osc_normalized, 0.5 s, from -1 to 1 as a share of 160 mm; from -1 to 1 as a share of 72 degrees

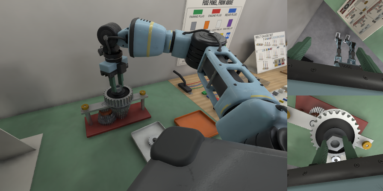R 535 -400 188, 0 -1 -100, 9 -100 1, 35. L 426 260 398, 0 0 -100, 0 -100 0, 110. Base. Head -54 36. Camera 154 -71 494, 48 -65 -58, -81 -59 0

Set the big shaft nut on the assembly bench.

[-0.001, 0.006, 0.063, 0.000, 0.000, 0.000, 0.53, 0.000, 0.000, 0.000, 0.000, 0.000, 0.000, -1.00, 0.000, 0.000, 0.000, 0.000, 0.000]
